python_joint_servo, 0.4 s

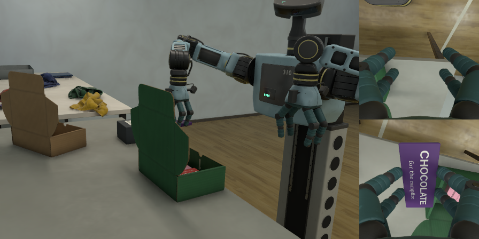R joints 118 49 -113 113 -75 81 138, 438 -177 917, 3 0 -100, -21 98 -1, 46, tips 19 -30 131, 19 32 131, -19 32 131, -19 -31 131. L joints 101 80 -78 133 -73 105 146, 333 275 971, 0 0 -100, 0 100 0, 67, tips 19 41 131, 19 -42 131, -19 -41 131, -19 41 131. Torso joints 599. Base. Camera 1021 816 1210, -50 -83 -24, -86 51 2
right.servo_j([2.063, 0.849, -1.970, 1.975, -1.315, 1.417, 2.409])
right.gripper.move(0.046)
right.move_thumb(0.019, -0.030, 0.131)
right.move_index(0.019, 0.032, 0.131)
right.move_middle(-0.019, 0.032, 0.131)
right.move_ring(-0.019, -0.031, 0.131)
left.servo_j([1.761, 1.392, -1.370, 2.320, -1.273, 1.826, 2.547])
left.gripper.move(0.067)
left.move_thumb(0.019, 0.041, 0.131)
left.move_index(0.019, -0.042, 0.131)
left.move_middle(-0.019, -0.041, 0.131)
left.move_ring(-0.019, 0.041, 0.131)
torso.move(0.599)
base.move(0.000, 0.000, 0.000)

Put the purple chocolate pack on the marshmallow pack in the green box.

right.servo_j([1.969, 0.519, -1.925, 1.694, -1.293, 1.367, 2.571])
right.gripper.move(0.031)
right.move_thumb(0.019, -0.025, 0.129)
right.move_index(0.019, 0.023, 0.129)
right.move_middle(-0.019, 0.023, 0.129)
right.move_ring(-0.019, -0.022, 0.129)
left.gripper.move(0.066)
left.move_index(0.019, -0.041, 0.131)
